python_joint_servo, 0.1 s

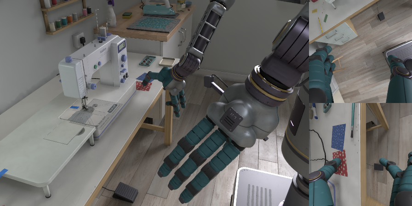R joints 23 75 26 99 44 -63 105, 822 -234 710, 56 -36 -75, -80 0 -60, 147, tips 0 -89 232, 37 164 206, 0 85 235, -37 164 206. L joints 20 5 -25 137 32 10 -17, 446 505 987, 38 0 -92, -43 -88 -18, 202, tips 0 120 232, 37 -117 235, 0 -116 235, -37 -117 234. Torso joints 119. Camera 408 1013 1472, 28 -80 -53, -95 -33 0
right.servo_j([0.396, 1.301, 0.451, 1.719, 0.774, -1.104, 1.836])
right.gripper.move(0.147)
right.move_thumb(0.000, -0.089, 0.232)
right.move_index(0.037, 0.164, 0.206)
right.move_middle(0.000, 0.085, 0.235)
right.move_ring(-0.037, 0.164, 0.206)
left.servo_j([0.354, 0.093, -0.438, 2.394, 0.561, 0.166, -0.297])
left.gripper.move(0.202)
left.move_thumb(0.000, 0.120, 0.232)
left.move_index(0.037, -0.117, 0.235)
left.move_middle(0.000, -0.116, 0.235)
left.move_ring(-0.037, -0.117, 0.234)
torso.move(0.119)

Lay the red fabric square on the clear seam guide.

right.servo_j([0.397, 1.301, 0.450, 1.727, 0.776, -1.106, 1.837])
right.gripper.move(0.145)
right.move_thumb(0.000, -0.088, 0.232)
right.move_index(0.037, 0.165, 0.207)
right.move_middle(0.000, 0.086, 0.234)
right.move_ring(-0.037, 0.165, 0.207)
